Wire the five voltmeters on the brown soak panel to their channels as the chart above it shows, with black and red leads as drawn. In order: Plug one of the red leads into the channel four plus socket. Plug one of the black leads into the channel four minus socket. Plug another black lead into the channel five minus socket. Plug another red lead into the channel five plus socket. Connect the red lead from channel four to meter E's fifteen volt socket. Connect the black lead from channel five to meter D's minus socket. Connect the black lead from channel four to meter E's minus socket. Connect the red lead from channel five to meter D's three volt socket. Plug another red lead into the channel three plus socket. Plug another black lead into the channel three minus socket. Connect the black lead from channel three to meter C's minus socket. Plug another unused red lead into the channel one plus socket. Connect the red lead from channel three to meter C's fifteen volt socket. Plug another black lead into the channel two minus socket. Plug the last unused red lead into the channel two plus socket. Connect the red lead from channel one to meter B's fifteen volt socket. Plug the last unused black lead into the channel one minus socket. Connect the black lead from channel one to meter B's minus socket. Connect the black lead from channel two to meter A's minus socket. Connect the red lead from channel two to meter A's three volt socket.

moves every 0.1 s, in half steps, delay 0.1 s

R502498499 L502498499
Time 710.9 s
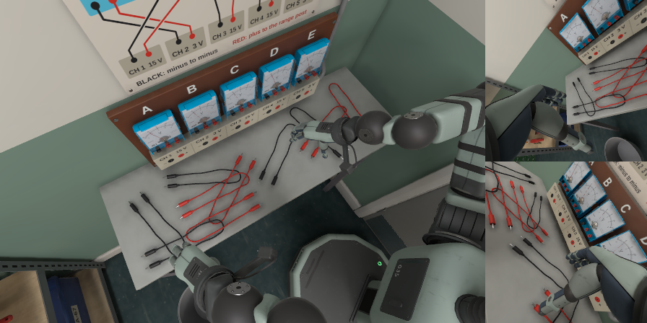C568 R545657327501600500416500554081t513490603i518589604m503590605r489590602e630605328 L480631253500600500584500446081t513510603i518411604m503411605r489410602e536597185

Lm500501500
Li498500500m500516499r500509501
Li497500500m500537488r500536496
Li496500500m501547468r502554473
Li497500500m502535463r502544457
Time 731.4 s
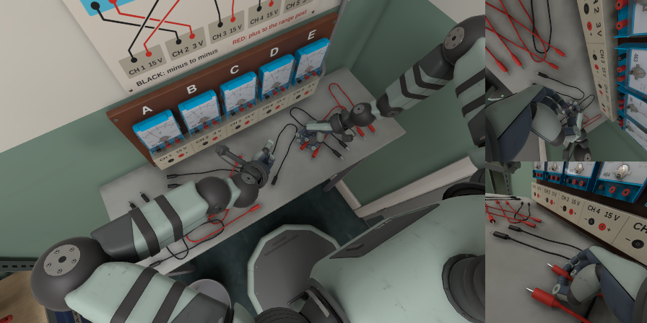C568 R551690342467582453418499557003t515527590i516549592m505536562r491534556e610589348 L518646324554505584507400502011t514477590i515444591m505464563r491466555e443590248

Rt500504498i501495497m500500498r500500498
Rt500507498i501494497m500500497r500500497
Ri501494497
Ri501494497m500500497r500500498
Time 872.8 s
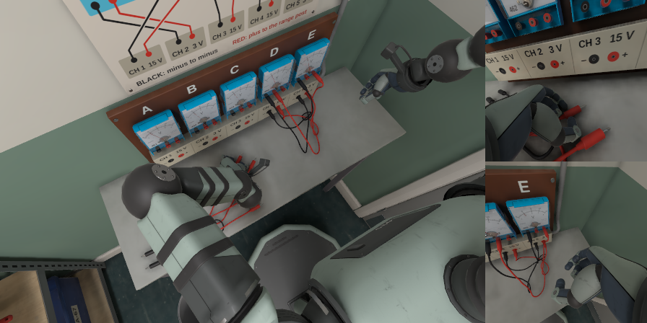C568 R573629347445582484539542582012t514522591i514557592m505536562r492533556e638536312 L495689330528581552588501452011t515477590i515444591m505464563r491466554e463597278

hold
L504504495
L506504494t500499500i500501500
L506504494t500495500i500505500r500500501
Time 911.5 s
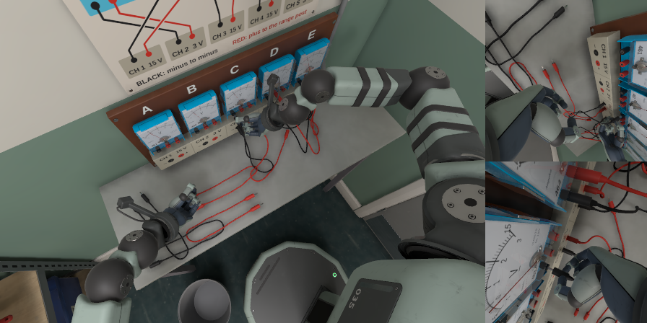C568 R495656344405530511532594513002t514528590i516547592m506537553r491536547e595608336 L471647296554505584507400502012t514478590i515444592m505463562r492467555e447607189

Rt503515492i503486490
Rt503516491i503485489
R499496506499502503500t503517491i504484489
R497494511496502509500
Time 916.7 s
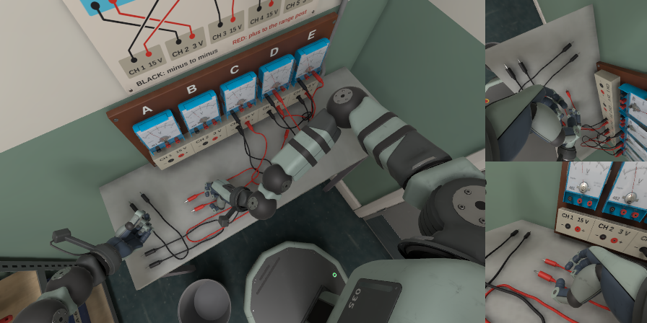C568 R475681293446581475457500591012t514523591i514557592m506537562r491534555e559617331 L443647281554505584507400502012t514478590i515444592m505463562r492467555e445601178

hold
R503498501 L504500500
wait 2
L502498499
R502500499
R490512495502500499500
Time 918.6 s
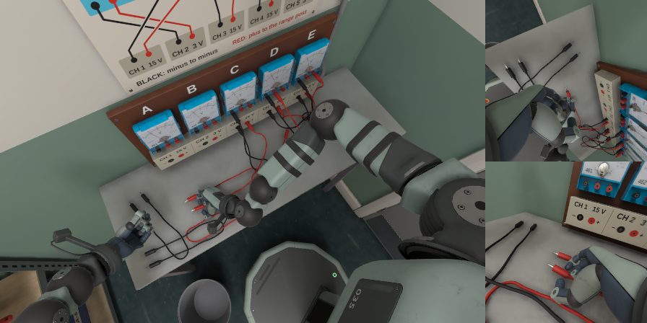C568 R468691290448582476457499590012t515522590i514556591m505537562r492533556e550620325 L443647281554505584507400502012t514478590i515444592m505463562r492467555e445601178

Rr500501500
hold
R502506499t499502500i500498500
Rt500505500i501495500
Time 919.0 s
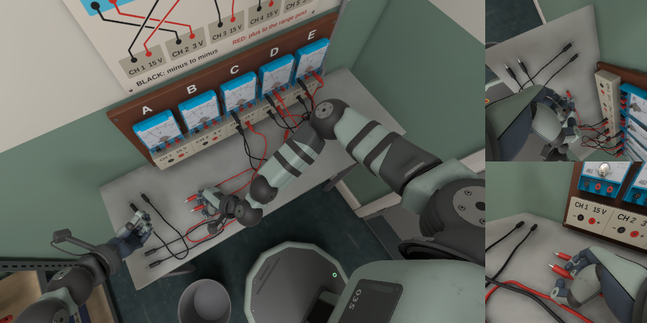C568 R468691290448582476457499590012t515522590i514556591m505537562r492534555e549620326 L443647280554505584507400502012t514478590i515444592m505463562r492467555e445601178

hold
Ri501495500
Ri500495500
Rt499502500i500495500
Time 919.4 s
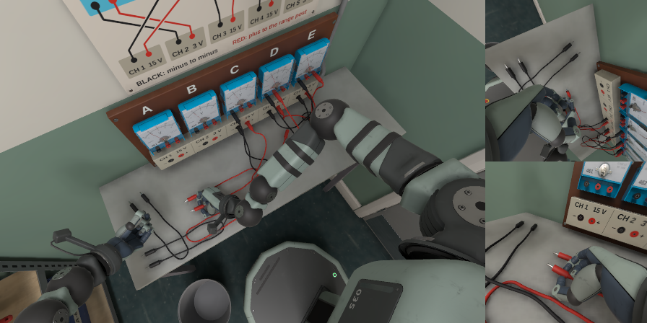C568 R468691290448582476457499590005t515527590i515551592m505537562r492534555e549620325 L443647280554505584507400502012t514478590i515444592m505463562r492467555e445601178

Ri500501500
Rt500500499i501498499
Rt500503499i501495498m500500498r500500499
Rt500505497i501492496m500500497r500500497
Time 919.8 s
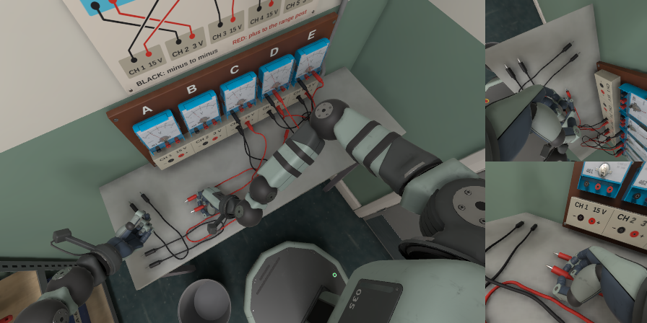C568 R467691290448582476457499590003t515527590i516549592m505537563r492534555e549620325 L443647281554505584507400502012t514478590i515444592m505463562r492467555e445601178

Rt500506498i501493497
Ri501493497m500500497
R503504498r500500498
Rt500506498m500500497r500500498
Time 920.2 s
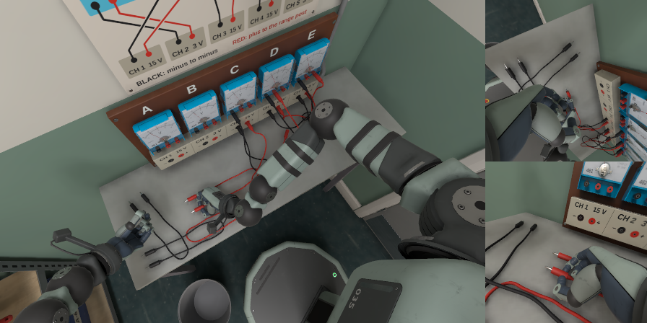C568 R467691291448582476457499590002t515527590i516547591m505537559r492534553e549620325 L443647281554505584507400502012t514478590i515444592m505463562r492467555e445601178

Rr500500498
R501500497t501509496i502491495m500500497r500500498
R496486493t502515493i503486491r500500498
R485472488t502517491i503484489m500500498r500501498
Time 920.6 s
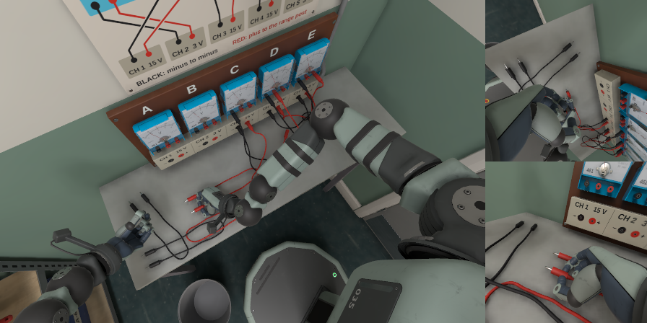C568 R467691290448582476457499590002t515527590i517546592m505537556r492534550e549620326 L443647281554505584507400502012t514478590i515444592m505463562r492467555e445601178

R467468478t501512494i501489493m500500498r500501498e489522483
R451476472t501508497i501492496e470526467
R440488465m500501498r500501498e454524458
R435494461
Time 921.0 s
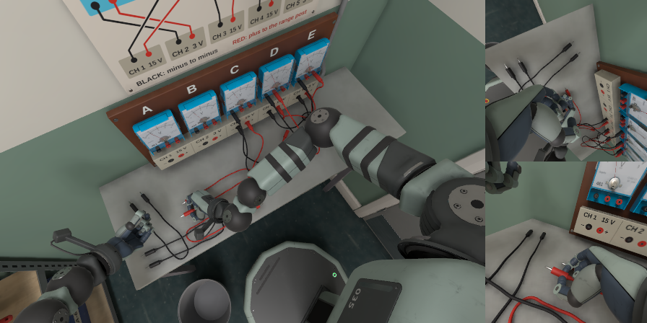C568 R459685286448582476457499590002t514528590i516546592m505537553r492535548e547623322 L443647281554505584507400502012t514478590i515444592m505463562r492467555e445601178

R434498459t501508496r500501499
R433496462
R437498464
R450498470
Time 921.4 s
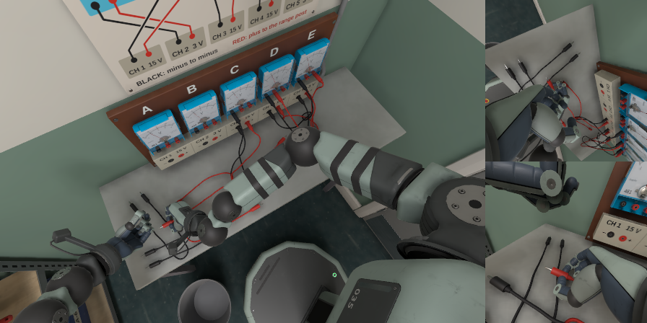C568 R444685277448582476457499590002t514528590i516546592m505538552r492536547e536626312 L443647281554505584507400502012t514478590i515444592m505463562r492467555e445601178

R475498483
hold
hold
hold
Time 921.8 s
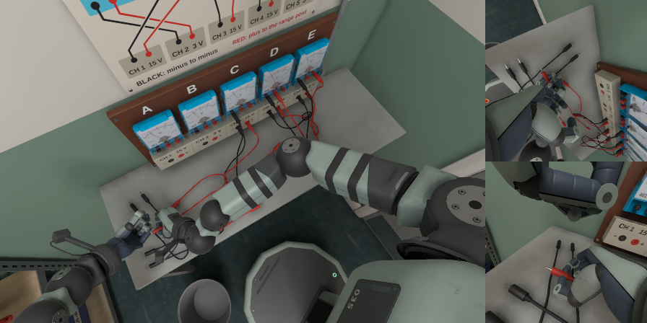C568 R439685274448582476457499590002t514528590i516546592m505538552r492536547e530626306 L443647280554505584507400502012t514478590i515444592m505463562r492467555e445601178

hold
R507480507494506502500
R514464515488512503500
R525462525476520508500
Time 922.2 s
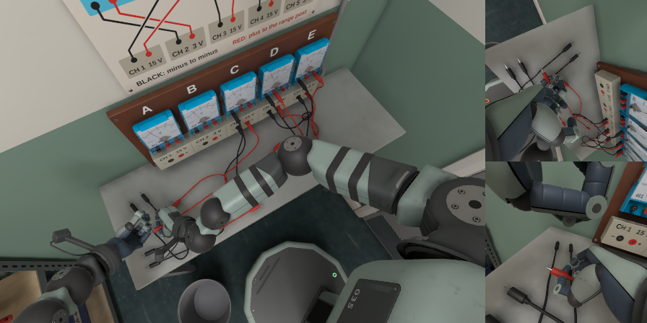C568 R440683275446581475459502591002t514528590i516546592m505538552r492536547e531626307 L443647280554505584507400502012t514478590i515444592m505463562r492467555e445601178

R531470530465528512500
R532478536461534513500
R530486536460536511500e552542507
R529490534460536511500e552544500
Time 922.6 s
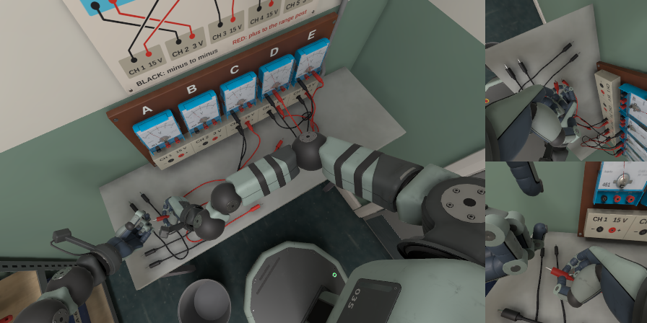C568 R445677281435569469478522595002t514528590i516546592m505538552r492536547e540632311 L443647281554505584507400502012t514478590i515444592m505463562r492467555e445601178

R527492532461536513500t501509496i502491495
R527492532461538513500t501508496i502492495
R527494532461538513500
R526496531463538512500
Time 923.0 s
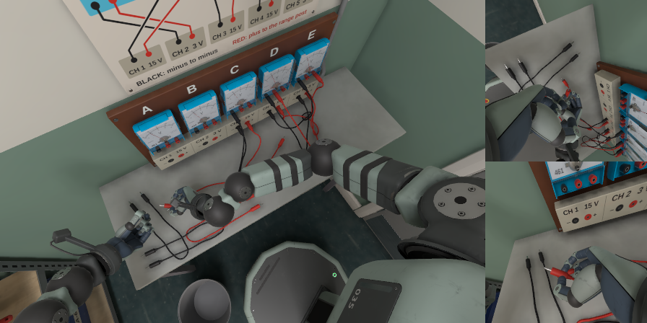C568 R450675288421554471500548588002t514527590i518546592m505538552r492536547e550640311 L443647281554505584507400502012t514478590i515444592m505463562r492467555e445601178

R525498532461538510500t501509496
R523498533463540509500
R521498534463540509500
R521498534464540511500t502510495i499491495
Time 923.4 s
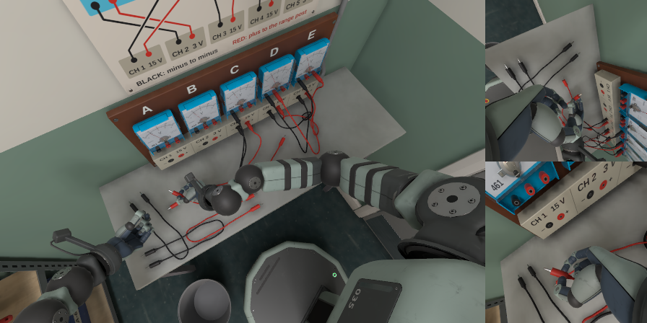C568 R454674296411541482519570568002t514527591i518546592m505538552r492536547e558648306 L443647281554505584507400502012t514478590i515444592m505463562r492467555e445601178

R521500537466540510500t502508496i499492496e515522474
R517500539468538509500t502509495i500492495e505512485
R514500541469536508500t502508496i502493496e494496506
R509502549469538508500e487478527
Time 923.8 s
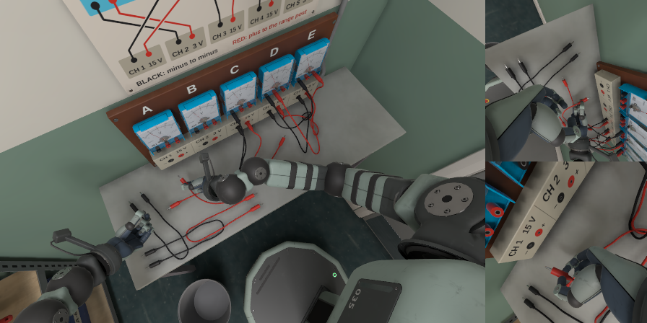C568 R458674304406533499529586542002t514527590i516546591m505538552r492536547e561653301 L443647281554505584507400502012t514478590i515444592m505463562r492467555e445601178

R505502556471536506500e484468538
R497504552479524504500e485468536
R493502542489512502500e486472530
R495500522496504500500e490482518
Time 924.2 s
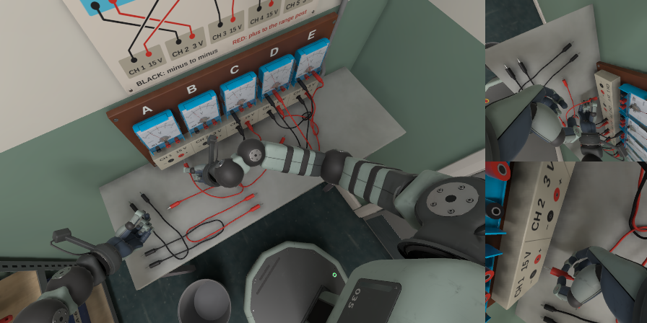C568 R457675315406530514533592520002t514527590i518546592m505538552r492536547e559648308 L443647281554505584507400502012t514478590i515444592m505463562r492467555e445601178

R500500507
hold
hold
R498506504496500498500
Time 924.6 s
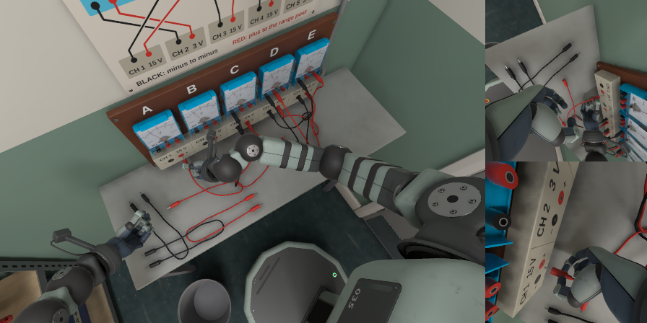C568 R457675317406530514533593518002t514527590i518546592m505538552r492536547e558646310 L443647281554505584507400502012t514478590i515444592m505463562r492467555e445601178

R494512506493500497500e484488505
R493510504493498497500e486484511
R498504504e490486511
Re494492506
